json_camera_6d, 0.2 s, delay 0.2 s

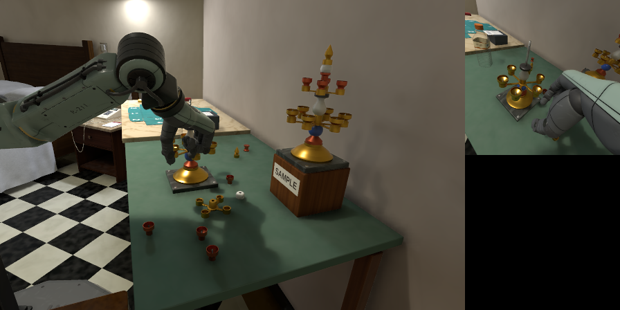R -119 0 623, -25 78 57, 73 -23 64, 22, tips 20 28 149, 20 85 150, 8 53 89, -13 49 79. Base. Camera 366, 5 -93 -37
{"arm": {"position": [-0.119, 0.000, 0.623], "rotation": [-0.637, -0.574, 0.515, 0.730, -0.234, 0.642], "gripper": 0.022, "thumb": [0.020, 0.028, 0.149], "index": [0.020, 0.085, 0.150], "middle": [0.008, 0.053, 0.089], "ring": [-0.013, 0.049, 0.079]}, "base": [0.000, 0.000, 0.000]}

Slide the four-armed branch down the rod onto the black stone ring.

{"arm": {"position": [-0.069, 0.059, 0.619], "rotation": [-0.419, -0.709, 0.567, 0.874, -0.144, 0.465], "gripper": 0.022, "thumb": [0.020, 0.028, 0.149], "index": [0.020, 0.084, 0.150], "middle": [0.008, 0.053, 0.089], "ring": [-0.013, 0.049, 0.079]}, "base": [0.000, 0.000, 0.000]}
